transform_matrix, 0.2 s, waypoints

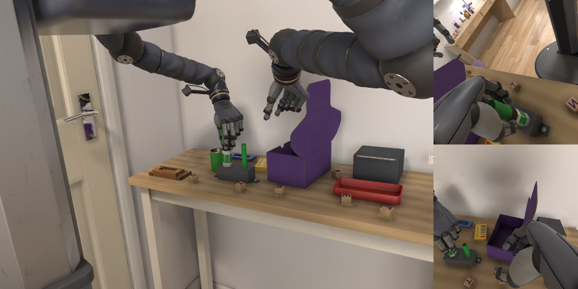R 496 47 230, 0 51 -86, 100 1 0, 19, tips 15 23 124, 16 70 125, 6 44 74, -10 41 66, -22 39 59. L 522 250 114, 0 -1 -100, 42 91 -1, 29, tips 15 -25 124, 24 -69 125, 6 -68 126, -10 -40 66, -21 -39 59. Base. Camera -193 -458 389, 67 70 -26, 71 -70 -7
right matrix: -0.011 1.000 -0.002 0.496 0.858 0.010 0.514 0.047 0.514 0.004 -0.858 0.230; gripper: 0.019; thumb: 0.015 0.023 0.124; index: 0.016 0.070 0.125; middle: 0.006 0.044 0.074; ring: -0.010 0.041 0.066; little: -0.022 0.039 0.059
left matrix: -0.907 0.421 0.002 0.522 0.421 0.907 -0.011 0.250 -0.007 -0.009 -1.000 0.114; gripper: 0.029; thumb: 0.015 -0.025 0.124; index: 0.024 -0.069 0.125; middle: 0.006 -0.068 0.126; ring: -0.010 -0.040 0.066; little: -0.021 -0.039 0.059
base: 0.000 0.000 0.000

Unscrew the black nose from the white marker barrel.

right matrix: -0.011 1.000 -0.002 0.496 0.858 0.011 0.514 0.047 0.514 0.004 -0.858 0.231; little: -0.021 0.039 0.059
left matrix: -0.839 0.543 0.003 0.521 0.543 0.839 -0.002 0.252 -0.004 -0.001 -1.000 0.115; gripper: 0.021; thumb: 0.015 -0.029 0.124; index: 0.024 -0.065 0.125; middle: 0.006 -0.062 0.125; ring: -0.010 -0.040 0.065
